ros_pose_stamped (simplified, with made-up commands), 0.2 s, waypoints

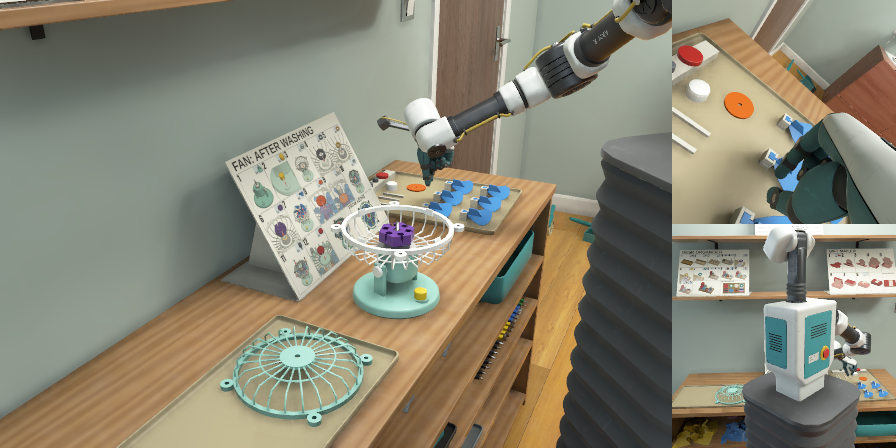R 158 -727 88, -5 -7 -100, -64 -77 8, 2, tips 14 35 124, 16 59 125, 6 43 75, -10 40 66, -22 39 59. Base. Camera 735 647 627, -21 -89 -41, -97 24 -2
pose: {position: {x: 0.1581, y: -0.7270, z: 0.0879}, orientation: {x: 0.940, y: -0.340, z: -0.014, w: 0.040}}
gripper: {position: 0.0017}
thumb: {thumb_x: 0.0145, thumb_y: 0.0345, thumb_z: 0.1245}
index: {index_x: 0.0157, index_y: 0.0590, index_z: 0.1253}
middle: {middle_x: 0.0062, middle_y: 0.0434, middle_z: 0.0745}
ring: {ring_x: -0.0099, ring_y: 0.0400, ring_z: 0.0663}
little: {little_x: -0.0217, little_y: 0.0392, little_z: 0.0594}
base: {forward: 0.0000, left: 0.0000, turn_left: 0.000}

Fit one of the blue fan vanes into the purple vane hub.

pose: {position: {x: 0.1586, y: -0.7274, z: 0.0874}, orientation: {x: 0.939, y: -0.340, z: -0.014, w: 0.039}}
gripper: {position: 0.0020}
thumb: {thumb_x: 0.0145, thumb_y: 0.0343, thumb_z: 0.1245}
index: {index_x: 0.0156, index_y: 0.0596, index_z: 0.1255}
middle: {middle_x: 0.0061, middle_y: 0.0433, middle_z: 0.0747}
ring: {ring_x: -0.0099, ring_y: 0.0400, ring_z: 0.0666}
little: {little_x: -0.0215, little_y: 0.0392, little_z: 0.0593}
base: {forward: 0.0330, left: 0.0261, turn_left: -0.042}
